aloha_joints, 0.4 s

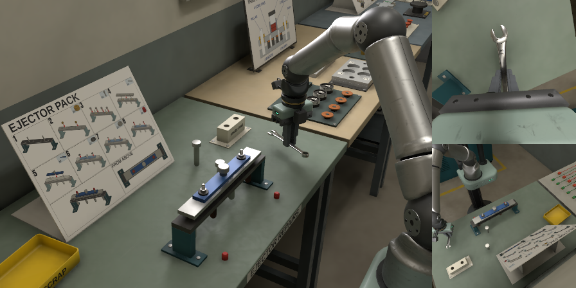R joints 44 42 6 87 -5 51 -9, 487 -378 57, 0 0 -100, -45 -89 0, 12. Torso joints 516. Camera 11 841 795, 44 -74 -50, -86 -52 1
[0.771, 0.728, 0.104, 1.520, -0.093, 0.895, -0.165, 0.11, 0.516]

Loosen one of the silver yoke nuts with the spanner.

[0.712, 0.520, 0.133, 1.757, -0.086, 0.873, -0.141, 0.00, 0.516]
